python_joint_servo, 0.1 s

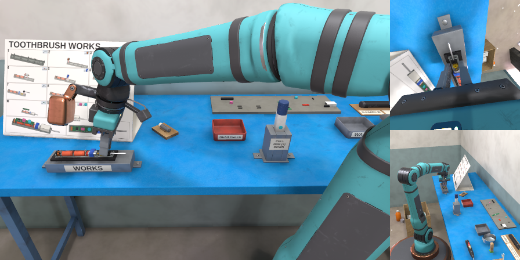R joints -54 -15 121 11 62 -41, 311 408 58, -1 27 -96, -100 -2 0, 20. Camera -250 168 460, 85 1 -53, 1 -100 0
arm.servo_j([-0.943, -0.269, 2.107, 0.189, 1.087, -0.720])
arm.gripper.move(0.020)

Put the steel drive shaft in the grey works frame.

arm.servo_j([-0.956, -0.262, 2.078, 0.150, 1.137, -0.688])
